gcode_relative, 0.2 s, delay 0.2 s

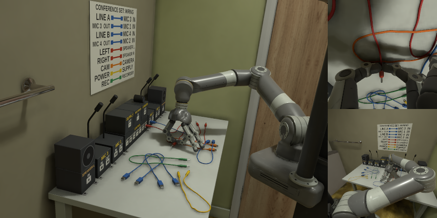R 513 234 12, -10 14 -99, -91 -41 3, 0, tips 0 -15 158, 30 122 159, 0 8 160, -30 113 166. Camera -396 1059 574, 74 -60 -30, -61 -79 7

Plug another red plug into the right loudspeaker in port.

G91 G1 X0.1 Y0.9 Z13.3 A-1.6 B3.5 C-4.6 S0.0
M100 (index) 0.0 -2.7 1.7
